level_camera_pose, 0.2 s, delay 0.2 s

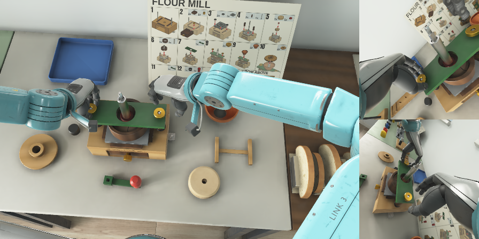R -18 703 360, -6 100 3, -80 -6 59, 47, tips 15 16 125, 24 77 126, 7 77 126. L -221 749 375, 0 100 0, -14 0 -99, 22, tips 15 -27 124, 24 -64 125, 6 -65 125. Base. Camera 918, 1 91 42, 100 -2 0
R496676340494600503420494559047t500500500i500500500m500500500 L445687344500600500486500401022t500500500i500500500m500500500 B500500500

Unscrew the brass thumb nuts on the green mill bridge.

R490677341499600500415500553047t500499500 L445687344500600500486500401007t502488497i499506498m500502499
